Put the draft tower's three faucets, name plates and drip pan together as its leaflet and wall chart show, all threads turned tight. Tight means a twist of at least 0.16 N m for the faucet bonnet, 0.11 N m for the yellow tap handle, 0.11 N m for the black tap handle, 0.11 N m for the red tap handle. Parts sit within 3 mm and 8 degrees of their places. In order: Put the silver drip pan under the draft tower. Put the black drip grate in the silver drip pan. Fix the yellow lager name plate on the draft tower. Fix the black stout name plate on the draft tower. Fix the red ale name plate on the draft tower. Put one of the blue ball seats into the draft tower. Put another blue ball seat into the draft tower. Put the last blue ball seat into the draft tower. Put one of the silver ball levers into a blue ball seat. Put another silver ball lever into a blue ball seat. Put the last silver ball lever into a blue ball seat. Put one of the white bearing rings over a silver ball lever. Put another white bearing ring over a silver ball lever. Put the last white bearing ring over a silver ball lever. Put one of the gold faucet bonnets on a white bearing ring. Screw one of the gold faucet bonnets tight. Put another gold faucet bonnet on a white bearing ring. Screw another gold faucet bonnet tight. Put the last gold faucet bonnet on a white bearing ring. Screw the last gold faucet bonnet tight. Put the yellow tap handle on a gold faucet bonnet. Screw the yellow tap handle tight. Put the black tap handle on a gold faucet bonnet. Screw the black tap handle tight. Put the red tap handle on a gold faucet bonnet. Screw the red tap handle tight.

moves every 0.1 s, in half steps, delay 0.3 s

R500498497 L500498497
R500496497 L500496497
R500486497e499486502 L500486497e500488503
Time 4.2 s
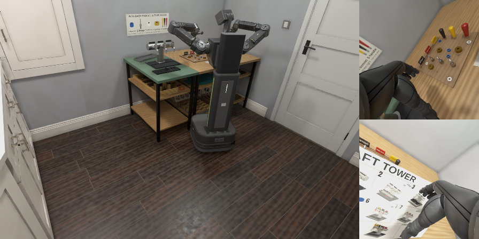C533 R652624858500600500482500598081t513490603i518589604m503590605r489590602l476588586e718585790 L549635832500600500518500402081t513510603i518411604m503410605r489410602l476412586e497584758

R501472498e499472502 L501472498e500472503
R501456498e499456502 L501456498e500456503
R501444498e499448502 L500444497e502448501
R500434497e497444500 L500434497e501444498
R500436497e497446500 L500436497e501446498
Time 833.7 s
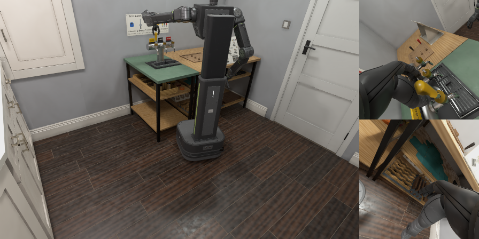C533 R637715748520598498461510591081t513490603i518589604m503590605r489590602l476588586e649611683 L452608803500600500421500439037t514486605i521437605m505436605r491466551l481466546e451564720

L499498498499390503500r500501503l500500501
L500496496501368502500l501501502
L504496495502362499500e481476442
L506496499504360500500
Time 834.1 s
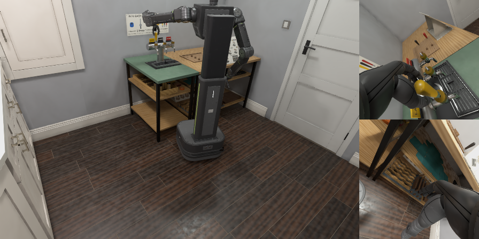C533 R637715748520598498461510591081t513490603i518589604m503590605r490590602l476588586e649611683 L452609804499600499436499423037t513486605i520436605m505436605r492466554l482467548e449564717

L508496503504360500500
L505496504505358502500
L502494504505382502500
L501494502505424504500
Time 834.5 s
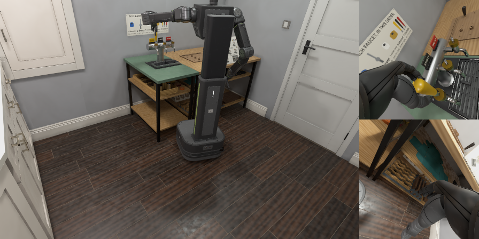C533 R637715747520598498461510591081t513490603i518589604m503590605r489590602l476588586e649611683 L452609803500600497511497401037t513486605i520436605m505436605r491467555l482467550e446561707

hold
L501498497
hold
hold
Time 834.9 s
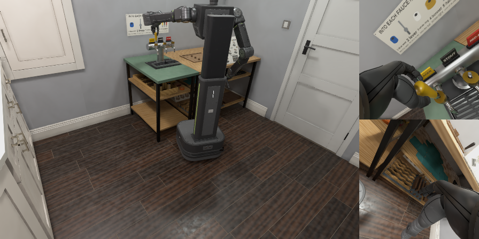C533 R637715748520598498461510591081t513490603i518589604m503590605r489590602l476588586e649611683 L452608804501600500566500425037t513486605i520436605m505436605r491467555l482467550e447563712

Lt500497500i500503500m500503500
Lt500495500i500505500m500505500
L504498498t500495500m500505500
Lt500495500i500505500m500505500
L503498496t500495500i500505500m500505500
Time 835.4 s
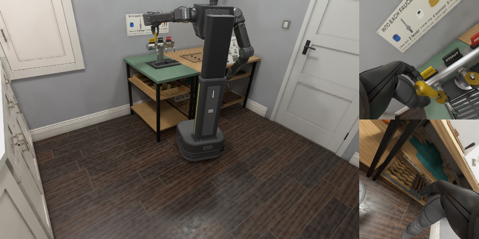C533 R637715747520598498461510591081t513490603i518589604m503590605r489590602l476588586e649611683 L452608803500600500568500427036t513485605i520437605m505436605r491467555l482467550e448563713

Lt500495500i500505500m500505500
Lt500498500i500501500m500501500
Lt501489497i500504499m500503498r500499499l500500499
Lt501481494i499508498m500507497r500500498l500500498
